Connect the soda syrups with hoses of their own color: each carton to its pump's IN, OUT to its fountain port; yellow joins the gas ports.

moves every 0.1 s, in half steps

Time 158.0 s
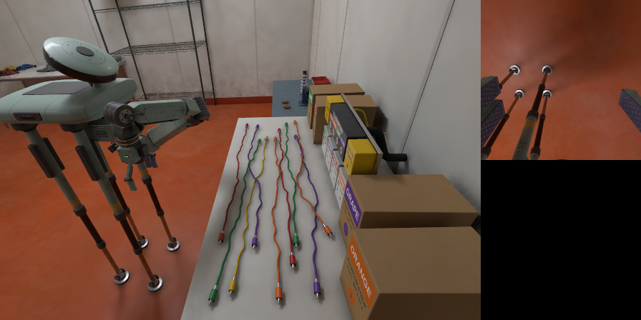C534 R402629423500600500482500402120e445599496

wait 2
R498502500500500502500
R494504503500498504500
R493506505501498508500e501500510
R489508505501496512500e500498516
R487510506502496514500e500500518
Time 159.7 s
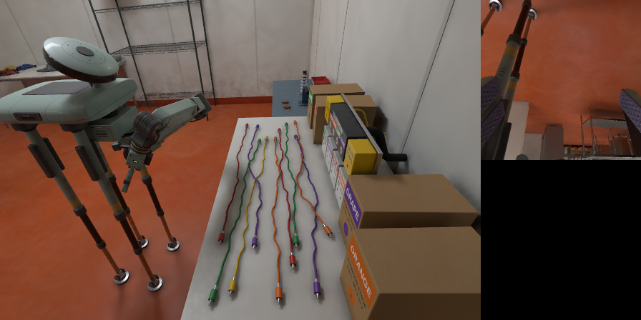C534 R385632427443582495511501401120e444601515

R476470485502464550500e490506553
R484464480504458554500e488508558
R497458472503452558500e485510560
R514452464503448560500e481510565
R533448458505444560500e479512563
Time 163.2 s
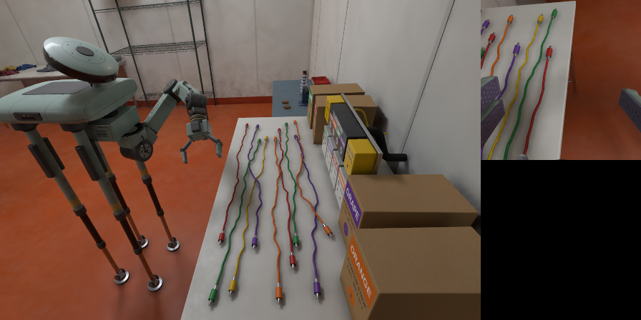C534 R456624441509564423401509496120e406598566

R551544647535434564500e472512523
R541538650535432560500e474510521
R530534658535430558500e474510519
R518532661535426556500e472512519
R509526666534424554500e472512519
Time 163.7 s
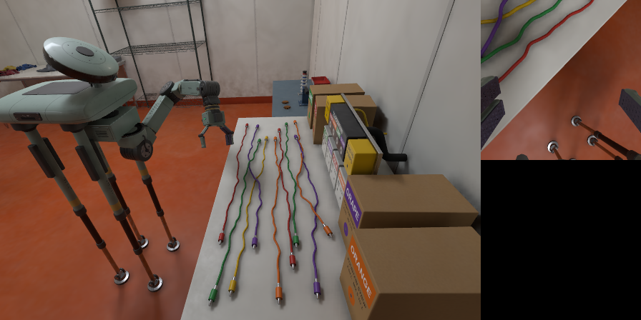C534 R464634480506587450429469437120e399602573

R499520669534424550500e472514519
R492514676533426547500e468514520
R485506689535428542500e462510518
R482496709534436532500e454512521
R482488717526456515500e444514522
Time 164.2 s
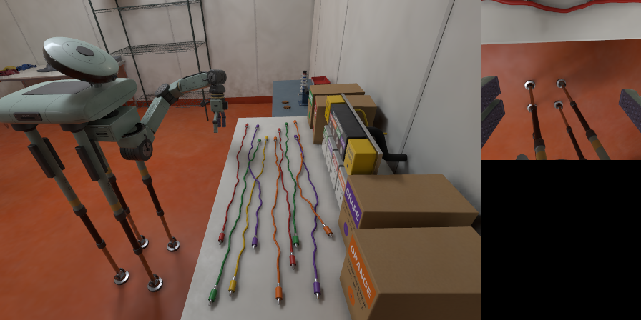C534 R462636527493597476494475403120e389606578

R488486695516484498500e444510518
R498488641511508487500e455506511
R504490604508518483500e467504508
R505490582506520483500e472502505
R504492572506522483500e476502505
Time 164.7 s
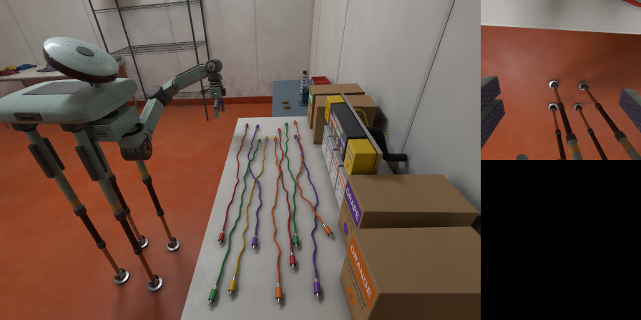C534 R460633563500598483492483402120e378609582

R503492566508522483500e476500503
R503492558508520485500e478500502
R500492552506518485500e480500502
R500492550507516487500e480502502
R497494545507516489500e484502502
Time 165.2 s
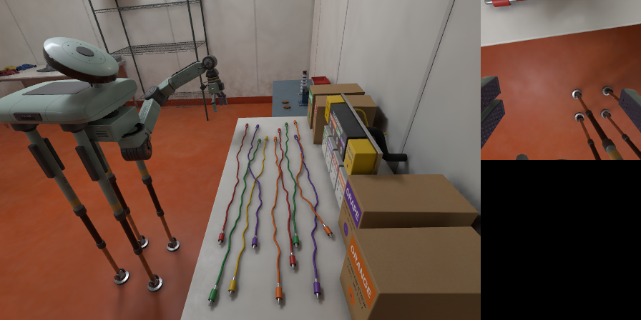C534 R460631578511599487473490404120e373609583

R497494541507514491500e486500502
R496494537505512491500e486500502
R496496533505510493500e488500501
R495496529505510493500e488502501
R497496525506508495500e492500501
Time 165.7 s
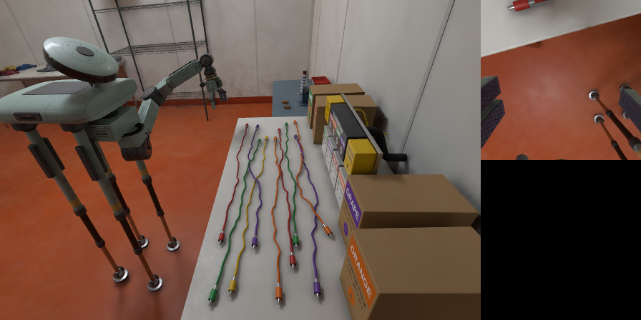C534 R459629587516598490462497408120e369610583

R498498518504506496500e494500501
R498498514502504498500
R497500510502504498500
hold
hold
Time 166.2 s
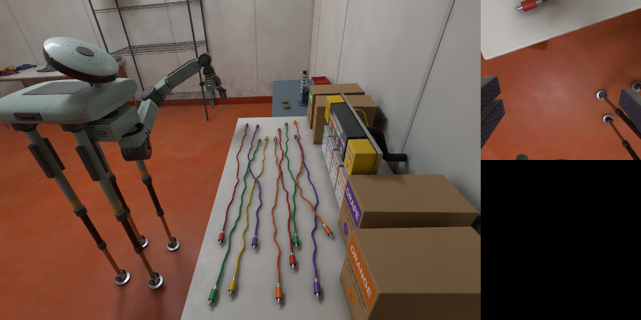C534 R459629590518598492458500409120e368610583

hold
B501499501
B506497504
B515492509
B525486515
B535481522
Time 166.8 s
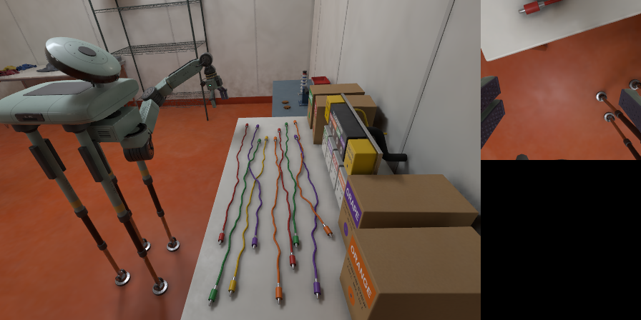C534 R461629590519598492460500408120e371610581

B543477527
B550474531
B556471534
B560469537
B563467539
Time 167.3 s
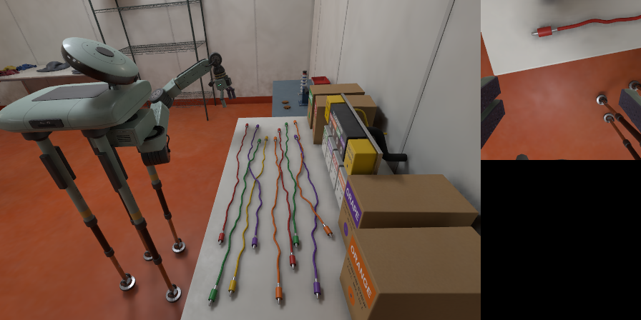C534 R475629589519598494471500404120e386610570

B563467539
B562468539
B559470537
R500500502 B555472534
B549474530
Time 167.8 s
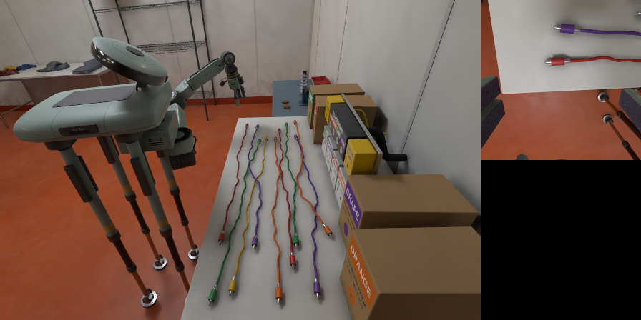C534 R491629590520598497484500401120e406610559

B543477526
B534482521
B525486516
B516491511
hold
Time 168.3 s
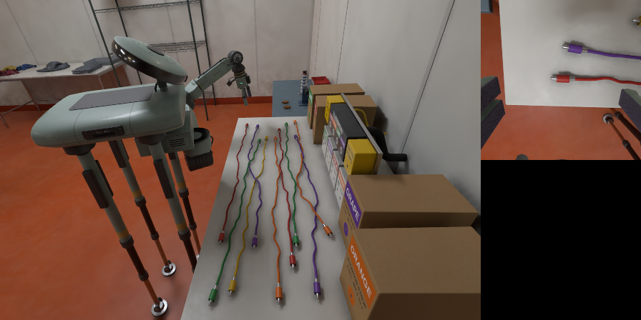C534 R500629591520598498491500400120e417610554

hold
hold
hold
hold
hold
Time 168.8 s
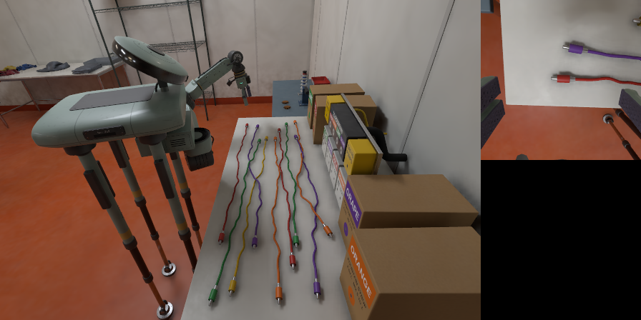C534 R500629592520598498491500400120e417610554

hold
E490506
E466520
E438537
E423547
E430543
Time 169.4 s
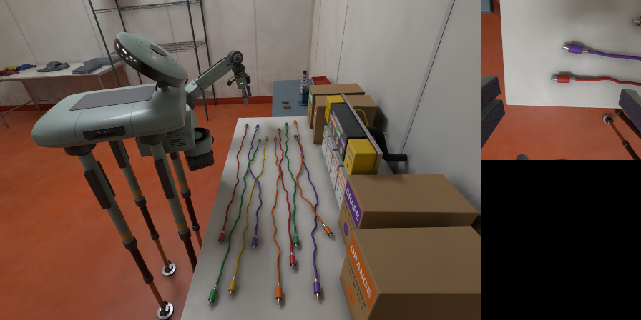C534 R500629591520598498491500400120e417610554

hold
hold
hold
hold
hold
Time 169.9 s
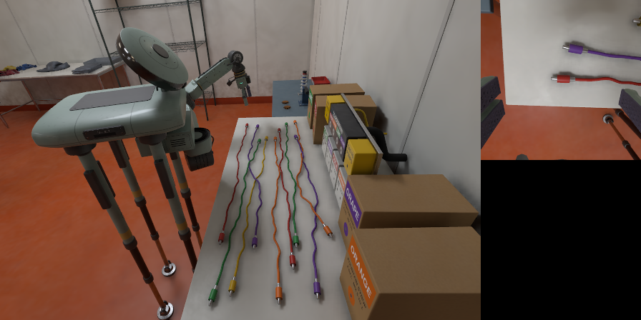C534 R500629591520598498491500400120e417610554

hold
hold
R503500473500502500460
R508500445500506500460
R514500416500512500460e483498494
R517500399500518500460e485496494
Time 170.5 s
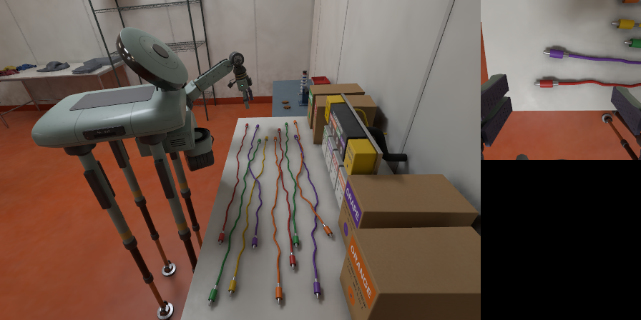C534 R502629579520598498485501401103e415610553

R517502387500522500460e487500495
R517504381498524500460e494500497
R517506383498524500460
R519506383498524500460e506498501
R519506383498522498460e510496503
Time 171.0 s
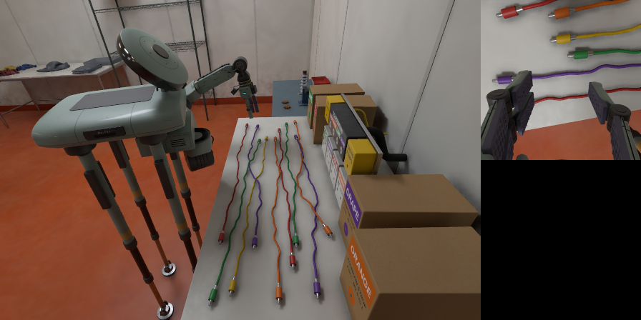C534 R506630549519598494466501406058e413610552

R518508379498524500466e519492504
R519510381498524500500e525490505
R519510383498524500500e533488506
R519508385498522500500e539484506
R519508381498524500500e547480505
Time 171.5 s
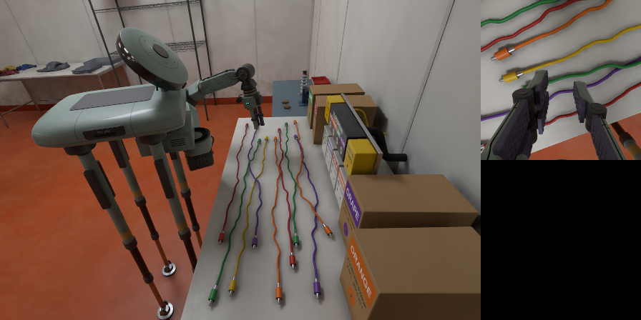C534 R511632519517598490448501415028e420606553

R519508381498524498500
R519508383498522498500e580500515
R519508383496522500500e596504515
R521510381498524500500e614510513
R519508381498524500500e615498499
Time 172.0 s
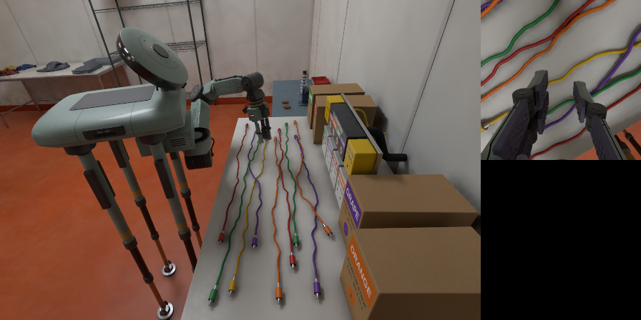C534 R515635489515598487431501427028e441604556

R519508385498522498500e622504492
R519508385498522498500e633508483
R519510385498522500500e635506470
R519510383498524500500e634504456
R519508383498522498500e627502445
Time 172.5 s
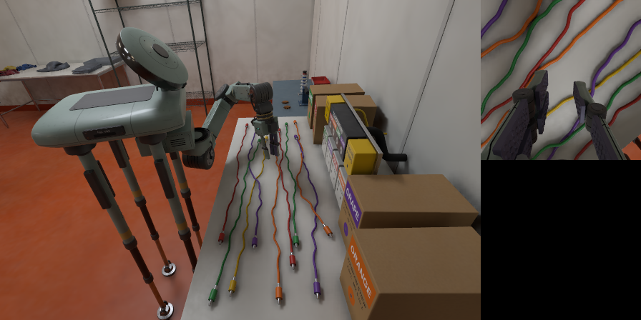C534 R520637459512598483418500443028e474605549

R519508383498522498500e627508433
R519508383498524500500e622506420
R519510385498524500500e605502415
R519508385498522498500e602512408
R519508385498522498500e591512403
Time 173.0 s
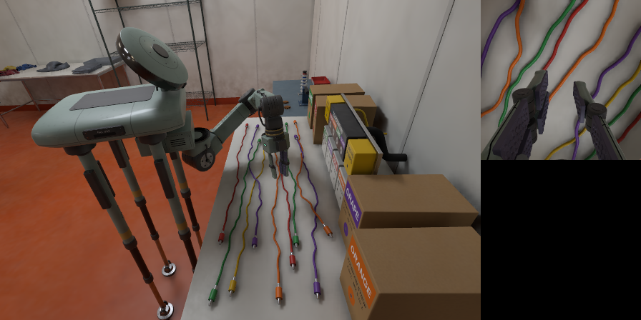C534 R525639429508598481408500460028e504606529

R521508383498522498500e577504399
R521508385500522498500e568506393
R519508385498522498500e566522390
R519510385498522500500
R521510383498522500500
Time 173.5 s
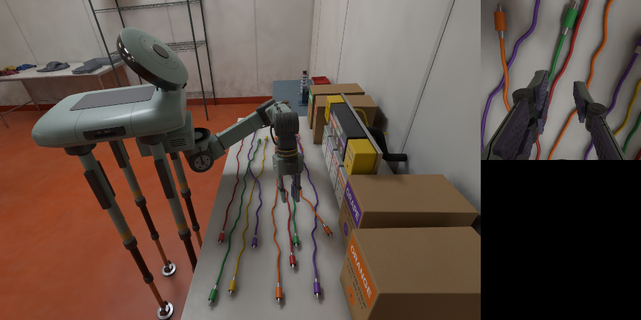C534 R529642399503598480402499479028e522609501

R521508385498522498500
R521508383498522498500e520502391
R521508385498522498500e512502392
R523508385498522498500e505504389
R523508387498522498500e499510389
